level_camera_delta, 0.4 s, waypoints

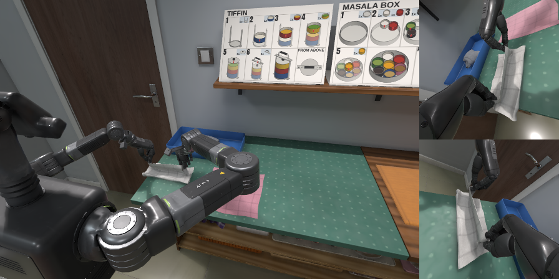R -167 667 797, 1 100 -1, -54 1 84, 0, tips 16 42 124, 23 53 126, 4 44 124, -12 47 122, -28 49 109. L -348 667 853, -2 100 0, -92 -2 -40, 0, tips 17 -47 123, 26 -50 126, 4 -45 124, -12 -47 122, -27 -49 109. Base. Camera 1509, -4 55 83, 100 7 0

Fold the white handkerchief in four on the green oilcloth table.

R487477457509500507500t502521490i496483493m500497499r500500500l500500500 L486477457504500489500t501482491i493515493m501504498r500500500l500500500 B500500500
